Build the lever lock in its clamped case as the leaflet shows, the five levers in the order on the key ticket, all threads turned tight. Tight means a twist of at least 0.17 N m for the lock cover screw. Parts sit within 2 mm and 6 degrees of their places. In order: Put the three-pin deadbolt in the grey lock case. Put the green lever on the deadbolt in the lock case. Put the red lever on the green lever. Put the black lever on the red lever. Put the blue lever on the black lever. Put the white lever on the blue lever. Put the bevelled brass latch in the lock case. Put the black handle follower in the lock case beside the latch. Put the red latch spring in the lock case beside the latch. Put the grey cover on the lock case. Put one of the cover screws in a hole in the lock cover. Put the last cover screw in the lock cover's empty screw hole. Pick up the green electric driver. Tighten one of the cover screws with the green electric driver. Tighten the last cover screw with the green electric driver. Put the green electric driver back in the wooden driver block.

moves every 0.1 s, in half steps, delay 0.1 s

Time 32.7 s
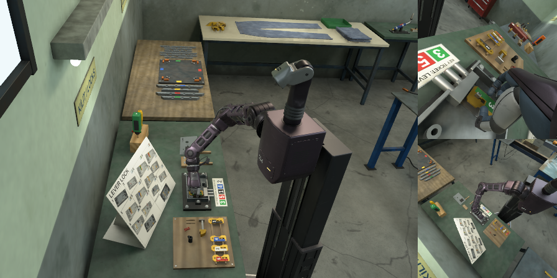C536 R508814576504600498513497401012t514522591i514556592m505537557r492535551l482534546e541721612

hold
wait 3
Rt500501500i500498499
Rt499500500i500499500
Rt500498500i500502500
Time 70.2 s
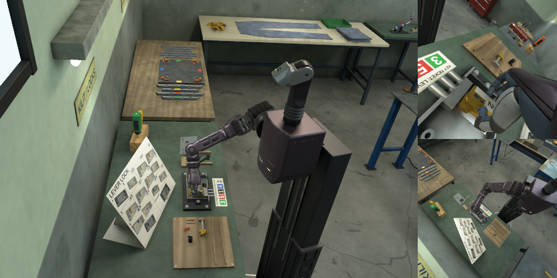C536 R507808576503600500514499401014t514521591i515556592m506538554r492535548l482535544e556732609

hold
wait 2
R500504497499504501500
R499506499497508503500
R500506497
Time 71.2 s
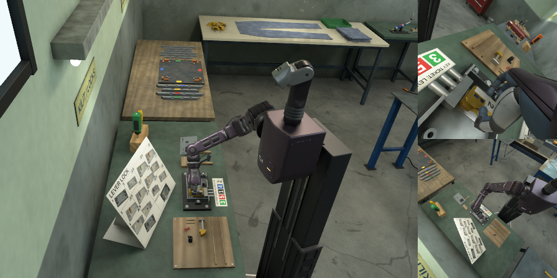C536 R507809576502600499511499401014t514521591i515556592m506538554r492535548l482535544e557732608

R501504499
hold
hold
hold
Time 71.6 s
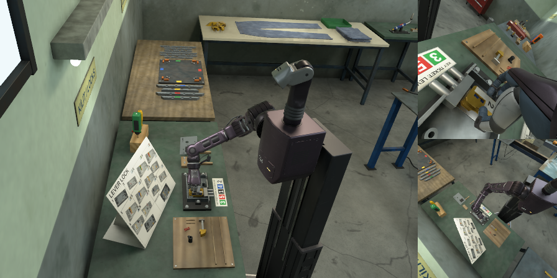C536 R507810577502600499511499401014t514521591i515556592m506538554r492535548l482535544e557733608

R500502497
R500506497
R500510497
R500510497
R500506497499500501500
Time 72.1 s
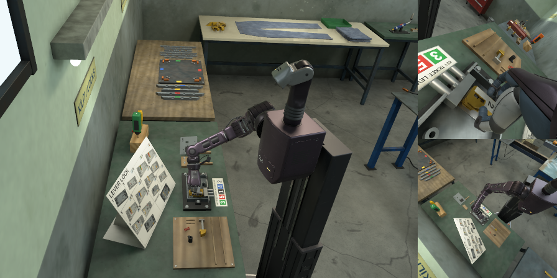C536 R507812576502600499511499401014t514521591i515556592m506538554r492535548l482535544e556734607

hold
hold
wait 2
Rt499502499i500496498
Rt500501499i500499499
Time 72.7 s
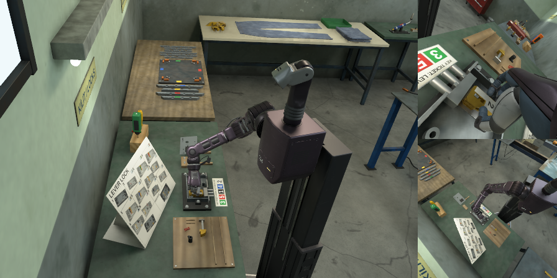C536 R507812576502600498511498401014t514521591i515556592m506538554r492535548l482535544e556734606

Rt500499500i500501500
Rt500496500i500503500
Rt500495500i500505500
Rt500498500m500499504r500500502l500499502
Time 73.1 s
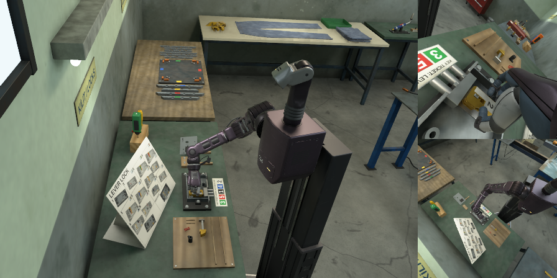C536 R507812576502600498511498401016t514520591i514557592m506538554r492535548l482535544e556734606

Rm500500505l500499503
Rm500500505r500499505l500500503
R500498497m500500504l500500502
R500488497m500499503r500499504
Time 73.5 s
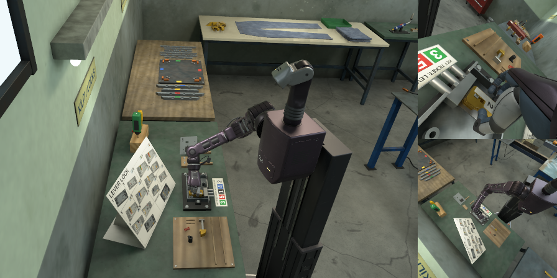C536 R507812576502600498511498401020t514517591i514561592m506538559r492534552l482534547e556734606

R501474499r500500502l500500501
R501460499t499500500m499500501l500500501
R501456499r500500501l501499502
R499468499m500500501
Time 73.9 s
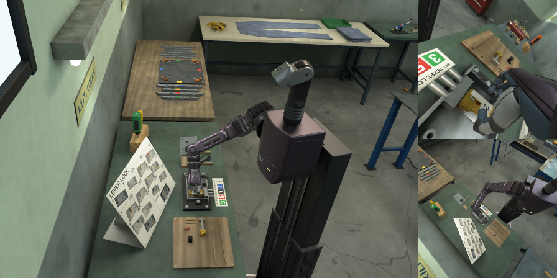C536 R507807576501600498511498401019t514518591i514561592m505537562r492534555l481534548e558730610

hold
hold
hold
Ri499500500
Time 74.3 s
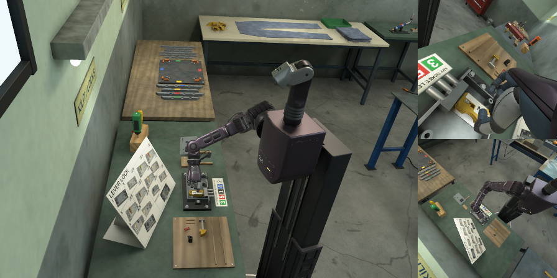C536 R507804576502600498511498401019t513518591i514561592m505537562r492534556l482533550e558730611

Rt501498503i499503504
Rt501491510i498511511
Rt501481513i499521512
Rt501476509i500523507
Rt499481503
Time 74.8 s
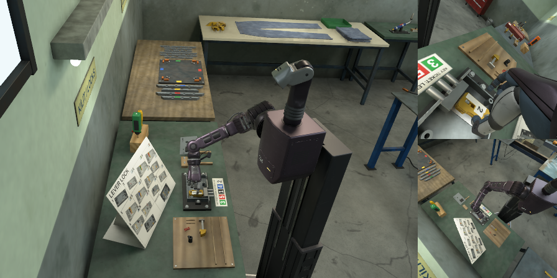C536 R507804576502600498511498401041t515504603i512579605m505537562r492534556l482533550e558730610

Rt498490499
Rt498496499
hold
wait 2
R485484487501514499500t500512501i500483501
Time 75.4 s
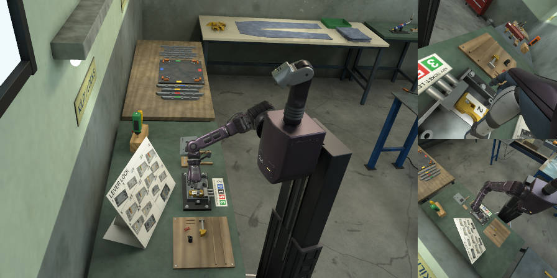C536 R507804576502600498511498401061t513489603i513588604m505537562r492534556l482533550e558730610

R469468475503530500500
R451454456504548501500t500513501i500485501
R443454441504560501500t500511500i500487500
R444460425503566500500t500513500i500487500
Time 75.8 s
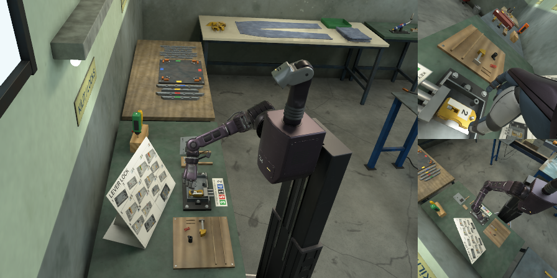C536 R501798571502600500489500401039t513503605i513571605m505537562r492534556l482533550e558729611

R453472412503570500500t500512500i500488500
R469484402503572500500t500510500i500495500e519556452
R485492397503574500500t500509500i500495500e534578426
R506498395503574500500t500501500i500498500e554590398
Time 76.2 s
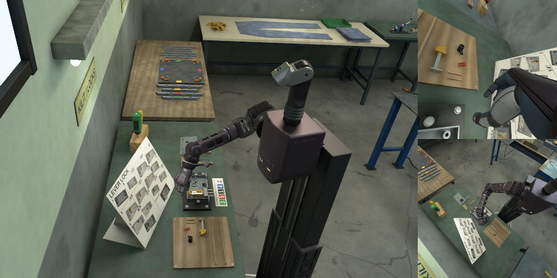C536 R493794555502600502447503415019t513516605i513558605m505537562r492534556l482533550e559734607

R524502398504574498500t500503499i500492499m500500499r500500499l500500499e568588376
R544506400503574497500t500504500i500498500m499500500r499500500l500500501e589578356
R559512408503574497500t500504499i500498499r500500499l500500501e593558358
R574520421503572497500t500508499i501495499m500500498r500500498l500500499e594530383
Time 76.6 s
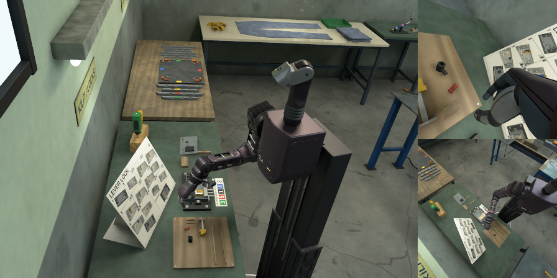C536 R498794536505600501414505450012t513521604i513553605m505537562r491534555l482533550e571751585

R579530436504566498500t500501500i499500500m501500500r501500500l501500500e583508416
R573542455504556498500t500504499i500497499m500500499r500500499l500500499e565496446
R556550467503542500500t499499501i499504501m500500501r500500501l500500501e541494472
R532552483501524499500t500499501e511496499
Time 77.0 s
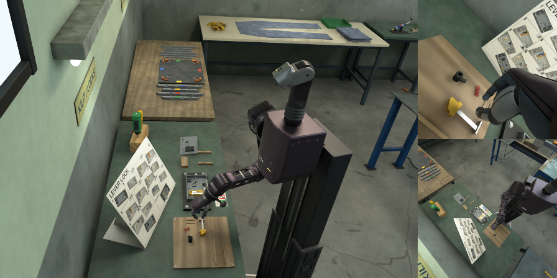C536 R512800525507600501401507489006t513525604i513551604m505537561r492534554l482533549e587754566

R512546492m500500501e488500516
R500530500t500499500e484502518
Ri500501500
hold
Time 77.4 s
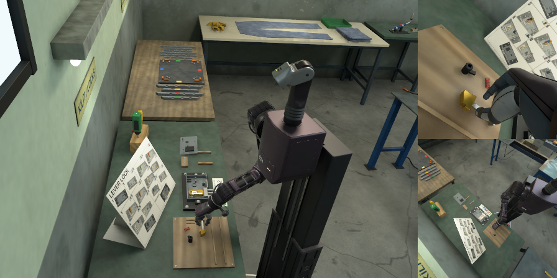C536 R515808523507600501400507496010t513524605i513554605m505537562r492534555l482533550e587754567

hold
hold
R500512497e495500506
R500522497e488500511
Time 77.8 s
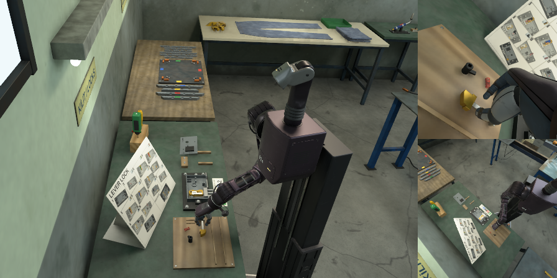C536 R515808523507600500400507496010t513523604i513555605m505537562r492534555l482533550e587754567

R503530497e485500514
R503526497e486500512
R501522499e486500512
R500514497e488500511
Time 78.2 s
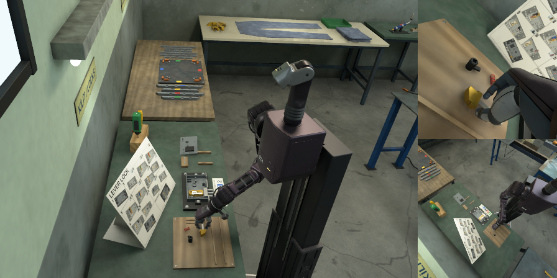C536 R515813523507600500400507496010t513523604i513555605m505537562r492534555l482533550e584754569

R500508497e492500509
hold
hold
hold
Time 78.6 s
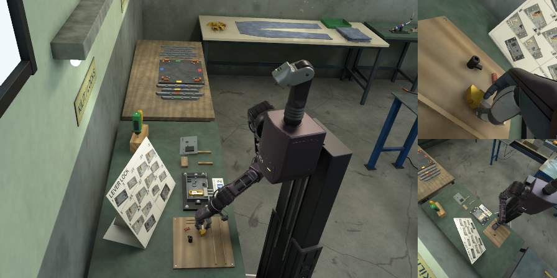C536 R515814523507600500400507496010t513523604i513555605m505537562r492534555l482533550e583754571

Rt500505500i500495500
hold
Rt500505500i501495500
Rt500505500i501495500
Rt500504500i501495500
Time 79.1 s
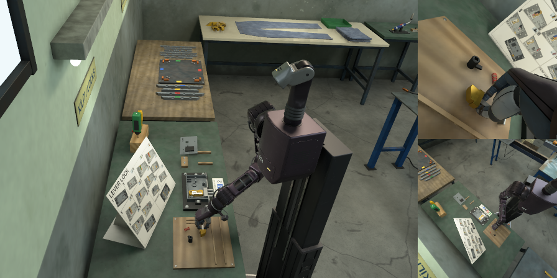C536 R515814523507600500400507496003t513528605i513550605m505537562r492534555l482533550e583754571

Rt500504500i500495500
Rt500503499i500496499
Rt501509497i501491496m500500498r500500499l500500499
Rt502514494i503486493m500500497r500500497l501500498
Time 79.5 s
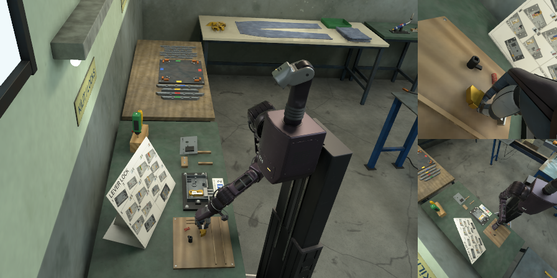C536 R515814523507600500400507496000t512530605i513547606m505537562r492534555l482533550e583754571

Rt502516494i503486494
Rm500500497l501500498
R500490497i501486494r500500498l500500498
R500470497m500500497r500500498l500500498
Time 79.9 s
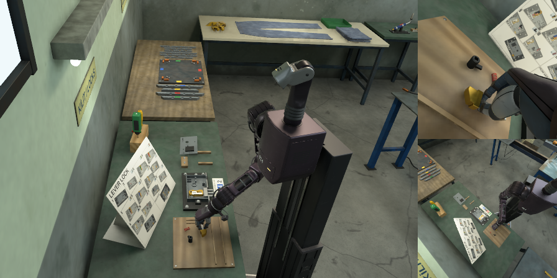C536 R515814523507600500400507496000t512532604i515547605m505537558r492534552l483533547e583754571

R486452506500492500500r500500498l500500498
R463444523500480500500
R437452546500466500500m500500498r500500498l500500498
R420466562500454500500
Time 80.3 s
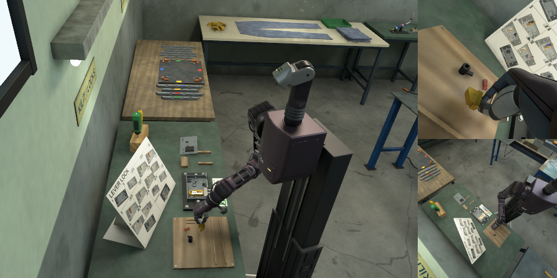C536 R511806526507600501401507488000t512531604i514547605m505537556r492534550l482533545e580753575

R418480579500450500500
R426486595500448500500m500500498r500501499l500501499
R442488604500450500500
R454488612500450500500
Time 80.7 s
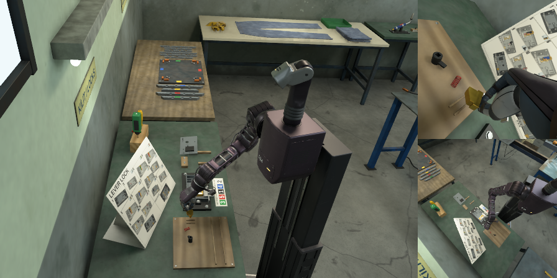C536 R497802542506600503410507456000t512531604i514547605m505537554r492534549l482534544e562744596

R466490612499452499500
R478492614499450499500m500501499r499501499l500501499
R489494605499454499500
R499496588500464500500
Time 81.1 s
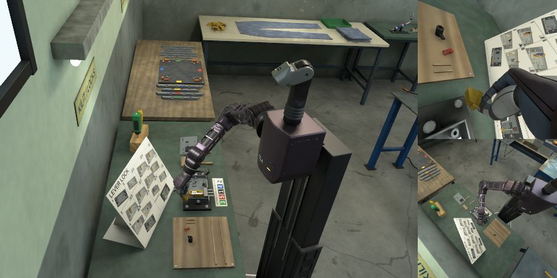C536 R491801566505600505432507427000t512531604i514547605m505538553r491535548l482535543e542715616

R508498569501472501500
R513500557503474500500
R520500558501470499500
R534504573500460497500e540508512
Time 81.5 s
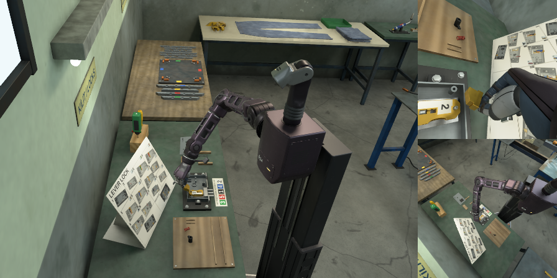C536 R492801578504600507444508417000t512531604i514547605m505538553r491535547l482535543e537705618

R549506587499450499500
R563508592499442501500
R569510581499440501500
R571514561499444501500
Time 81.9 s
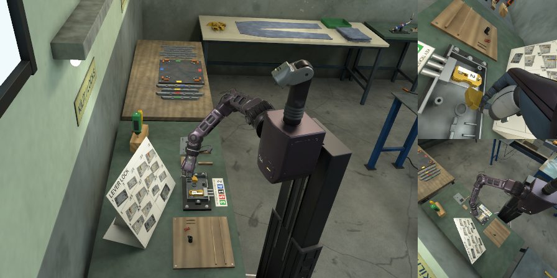C536 R501802594502600507474507404000t512531604i514547605m505538553r491535547l482535543e545706621

R565514542500450500500t504515494r500501499
R551510524500462500500
R536506514503472500500
R519504506
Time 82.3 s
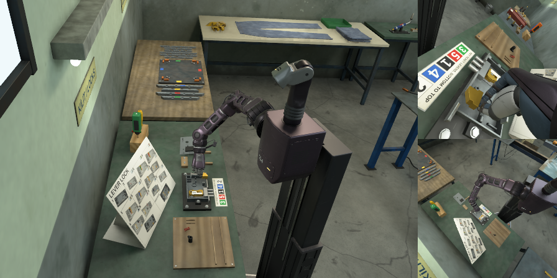C536 R512805602499600507503507400000t513531604i514547605m505538553r491536547l482535543e550708621

R507500501
hold
R500498497
hold
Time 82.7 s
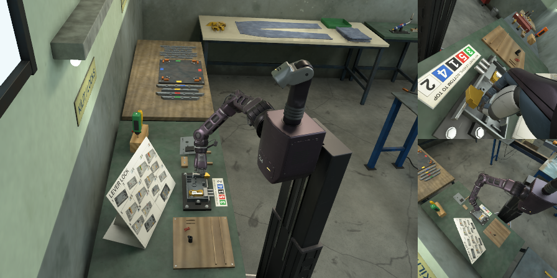C536 R514805603499600508507508401000t514532604i514547605m505538553r491536547l482535543e550707621

hold
Rt501514495
R501496496
hold
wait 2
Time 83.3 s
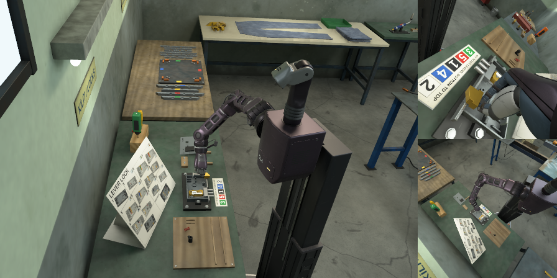C536 R514805603499600508507508401000t513531604i514547605m505538553r491536547l482535543e550707622

R499498499495500490500
R496500499491502484500
R494500497489502479500
R496500496490502481500
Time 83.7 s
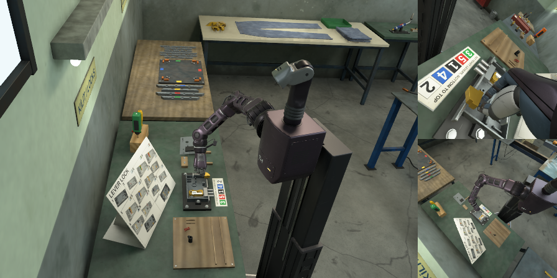C536 R514805603504600505507504400000t513531604i514547605m505538553r491536547l482535543e549709621

R497498497495502488500
hold
hold
hold
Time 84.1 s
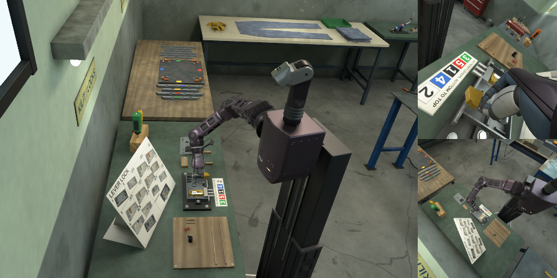C536 R514805603513599500506499400000t513531604i514547605m505538553r491536547l482535543e547713618

hold
hold
R501500499500502500500
R501504499
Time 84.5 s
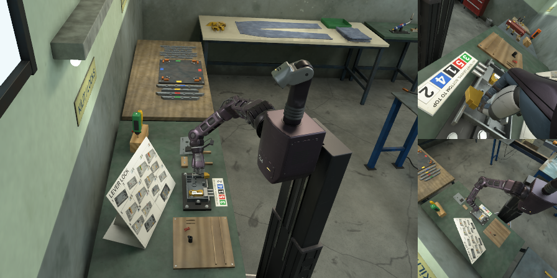C536 R514805603513599500505500400000t513531604i514547605m505538553r491536547l482535543e547713618

R501508499
R500510497
R500512497
R500512497
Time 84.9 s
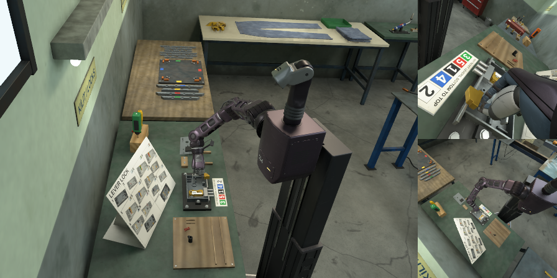C536 R514807603513599500505499400000t513531604i514547605m505538553r491536547l482535543e547715618

R501512499
R500512497
R500512497
R500510497
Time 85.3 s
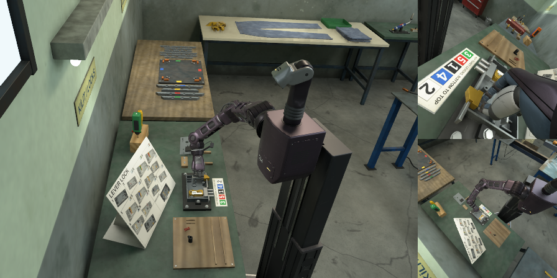C536 R514810603513599500505499400000t513531604i514547605m505538553r491536547l482535543e547718616

R500510497
R501512499
R503508497
hold
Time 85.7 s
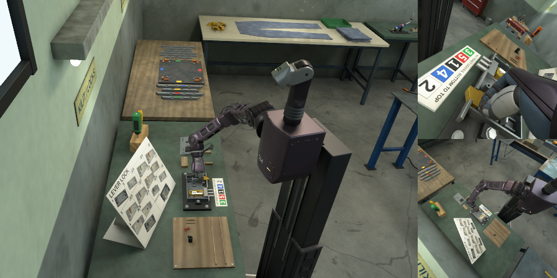C536 R514812603513599500505499400000t513531604i514547605m505538553r491536547l482535543e547721615

R504500498
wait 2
Rt501513495i502487495
Rt501506498i501494498
Rt500499500i500501500
Rt500497500i500502500
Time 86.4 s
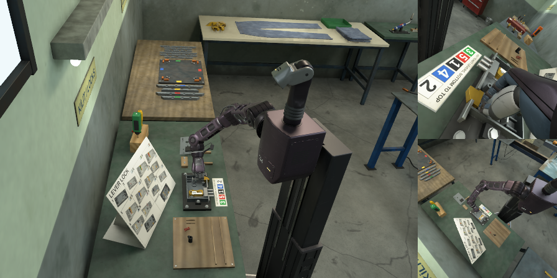C536 R514812603513599500505499400000t512531604i513547605m505538553r491536547l482535543e547721614

Rt500496500i500503500
R501500499
hold
Rt501496501
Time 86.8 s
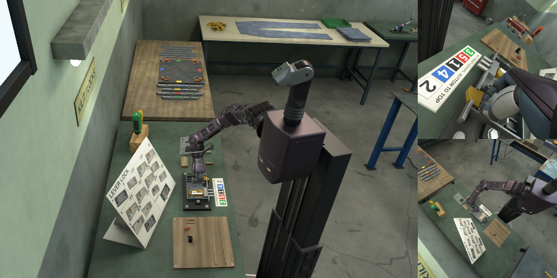C536 R514812602513599500505500400001t512530604i513550605m505538553r491536547l482535543e547721614

Rt501495501
R501492501
R501480501t501494501
R501462501
R500448500e497446527
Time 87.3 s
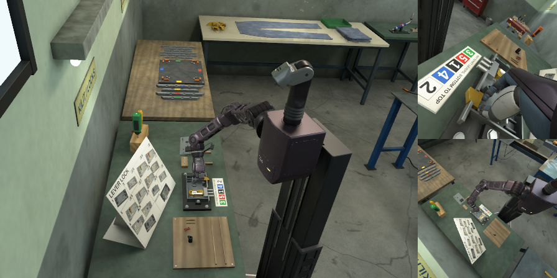C536 R514811603513599500505500400004t513529604i513551606m505538553r491536547l482535543e548720615

R500444497m500500501e494438527
R498446496t500501500i500501500m500500502r500500501l500499501
R498460496m500499506r500498505l500498505
R500478497t499502500m500499504r500499504l500499503
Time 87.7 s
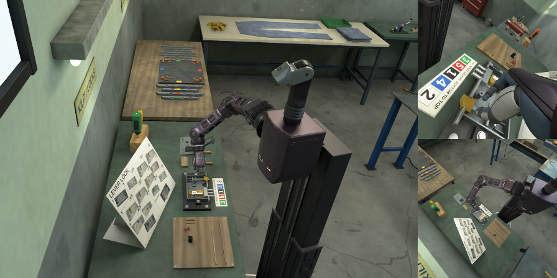C536 R514802603513599500505500400008t513524605i513551606m505538553r491536547l482535543e547709620

Ri499500500m500499506r500499506
Rm500500504l501499502
Rm500500504r500499504l501499503
Rr500500502 B500499500
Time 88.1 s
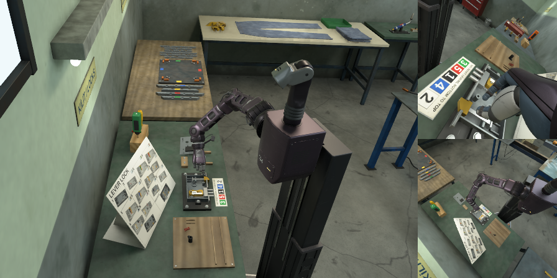C536 R514799603513599500505499400006t512526605i513552606m506536560r491534553l482533546e547706621

Rr500500501 B499495503
Rl500500501 B497487507
Rl500500501 B495477512
B494468515
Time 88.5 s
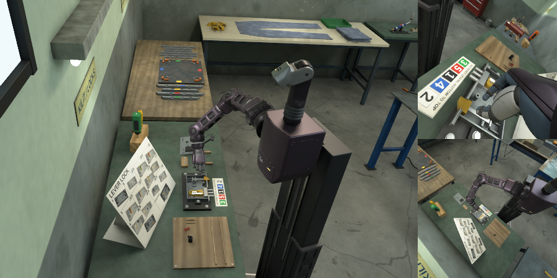C536 R513799604513599500506500400006t512526605i513552606m506537562r492534555l482532549e545706623

B493461519
B492455523
B491450526
B490445527
